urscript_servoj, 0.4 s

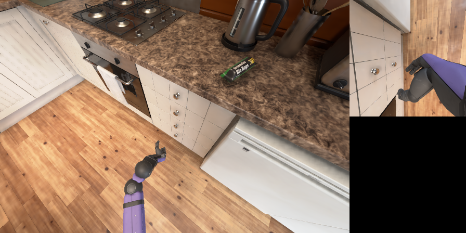R joints -48 -4 101 38 -58 136, 416 262 119, 74 58 -33, 0 -50 -87, 54, tips 15 13 122, 21 82 123, 4 82 123, -12 83 120, -28 84 106. Torso joints 23. Base. Head 36 58. Camera 256 40 880, 43 31 -85, 59 -81 0
servoj([-0.8325, -0.0666, 1.7588, 0.6575, -1.0074, 2.3765])
rq_move(108)
set_thumb([0.015, 0.013, 0.122])
set_index([0.021, 0.082, 0.123])
set_middle([0.004, 0.082, 0.123])
set_ring([-0.012, 0.083, 0.120])
set_little([-0.028, 0.084, 0.106])
set_torso([0.023])
set_base([0.000, 0.000, 0.0000])
set_head([0.6271, 1.0126])

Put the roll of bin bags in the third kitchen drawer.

servoj([-0.6959, 0.0348, 1.5733, 0.4436, -0.9411, 2.4713])
rq_move(107)
